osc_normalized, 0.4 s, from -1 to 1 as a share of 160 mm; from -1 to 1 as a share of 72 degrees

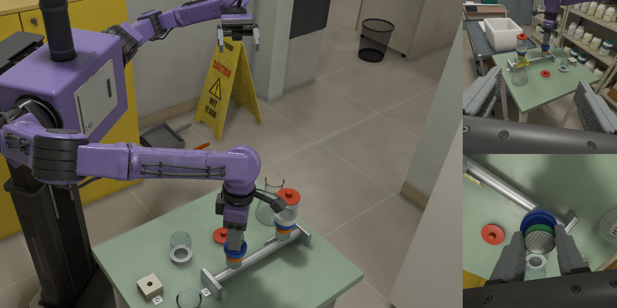R 583 -240 145, 0 0 -100, 13 -99 0, 38. L 431 310 340, 33 -91 -24, -94 -33 -5, 94. Base. Camera 744 -953 955, -19 76 -62, 96 28 4

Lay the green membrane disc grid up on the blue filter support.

[0.014, 0.004, -0.030, 0.014, 0.073, 0.007, 0.22, 0.000, 0.000, 0.000, 0.000, 0.000, 0.000, -1.00, 0.000, 0.000, 0.000]
